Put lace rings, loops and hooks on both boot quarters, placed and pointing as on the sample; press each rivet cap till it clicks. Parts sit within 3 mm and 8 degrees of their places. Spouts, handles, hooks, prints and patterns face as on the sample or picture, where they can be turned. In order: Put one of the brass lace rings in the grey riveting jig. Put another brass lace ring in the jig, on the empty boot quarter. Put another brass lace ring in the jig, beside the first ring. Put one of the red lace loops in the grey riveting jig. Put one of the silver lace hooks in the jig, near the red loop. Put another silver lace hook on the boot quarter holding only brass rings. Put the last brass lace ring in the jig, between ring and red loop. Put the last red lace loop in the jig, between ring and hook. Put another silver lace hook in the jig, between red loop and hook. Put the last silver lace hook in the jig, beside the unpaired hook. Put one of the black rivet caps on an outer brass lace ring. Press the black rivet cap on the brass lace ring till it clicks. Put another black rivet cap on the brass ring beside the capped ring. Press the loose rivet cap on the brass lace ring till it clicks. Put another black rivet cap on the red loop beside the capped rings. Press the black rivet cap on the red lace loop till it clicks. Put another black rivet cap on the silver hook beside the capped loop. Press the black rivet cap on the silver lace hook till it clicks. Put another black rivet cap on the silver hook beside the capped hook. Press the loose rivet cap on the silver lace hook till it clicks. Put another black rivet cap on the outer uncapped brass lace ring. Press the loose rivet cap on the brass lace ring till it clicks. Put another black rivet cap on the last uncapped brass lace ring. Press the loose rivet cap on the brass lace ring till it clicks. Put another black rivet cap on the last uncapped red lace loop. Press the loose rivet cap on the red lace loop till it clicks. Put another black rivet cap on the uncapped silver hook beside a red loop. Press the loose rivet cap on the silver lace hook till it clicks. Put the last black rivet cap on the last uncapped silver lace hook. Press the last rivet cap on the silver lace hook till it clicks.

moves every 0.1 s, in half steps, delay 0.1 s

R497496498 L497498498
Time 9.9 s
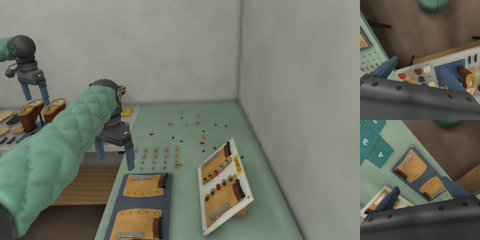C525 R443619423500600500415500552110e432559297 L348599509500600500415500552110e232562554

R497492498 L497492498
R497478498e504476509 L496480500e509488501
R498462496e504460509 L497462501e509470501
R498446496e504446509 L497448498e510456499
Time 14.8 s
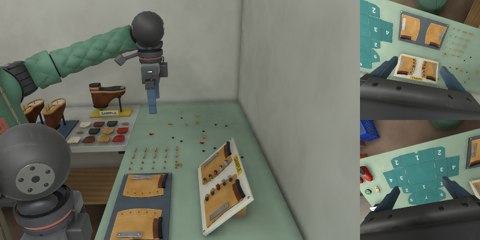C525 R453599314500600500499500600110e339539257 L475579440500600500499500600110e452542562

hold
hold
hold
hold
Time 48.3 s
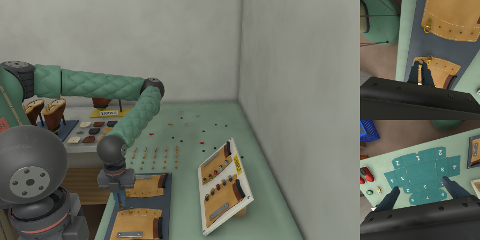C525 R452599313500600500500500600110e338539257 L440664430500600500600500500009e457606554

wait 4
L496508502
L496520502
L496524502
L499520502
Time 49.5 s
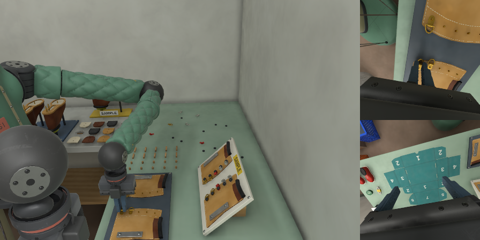C525 R452599313500600500500500600110e338539257 L440671430500600500600500500009e456609554

hold
hold
hold
L497498501500500500510
L497498501500500500504
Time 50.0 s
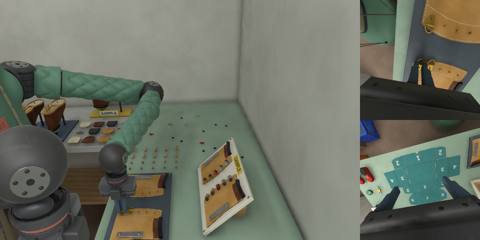C525 R452599313500600500500500600110e338539257 L440672430500600500600500500009e456610554

L496490502
L498476503
L506462513500498500500
L519458531500494500500
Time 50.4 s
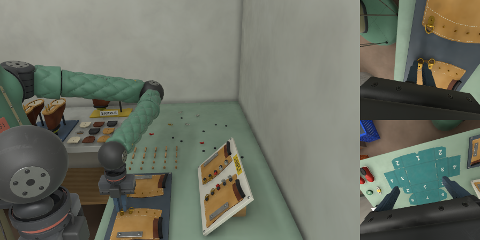C525 R452599313500600500500500600110e338539257 L440669430500600500600500500013e456609554

L533464556498490499500
L547474579498486499500e471472579
L558484598500484500500e461472591
L565492607500482500500e452478595
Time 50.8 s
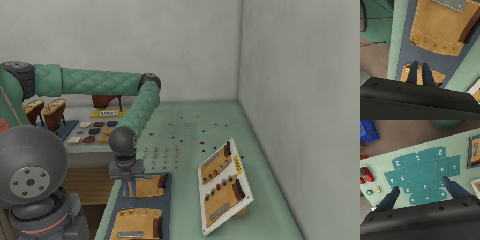C525 R452599313500600500500500600110e339539257 L448663442500600500600500508013e452603566

L572496614500480500500
L569498612500480500500
L569498612500480500500
L569498612501480498500
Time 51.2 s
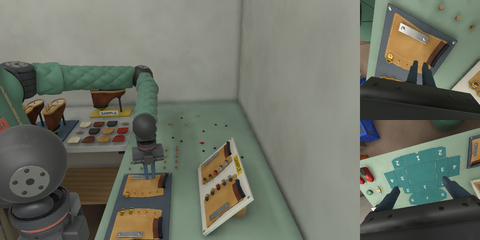C525 R452598313500600500500500600110e338539257 L463662465500600500598500522013e441599587

L572498614501480498500e448482564
L569498612500480500500e451482554
L571496616500480500500e452486550
L568498614500480500500e457490542
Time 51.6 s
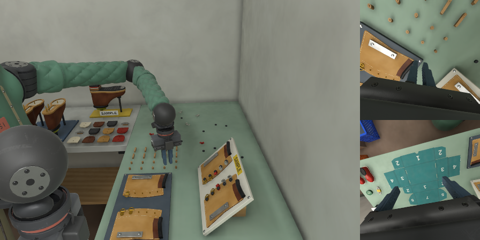C525 R452598313500600500500500600110e338539257 L478662489500600500593500536013e428595603

L569498612501480498500e463488536
L570496613501480498500e466490531
L569496612501480498500e474490522
L571498616500480500500
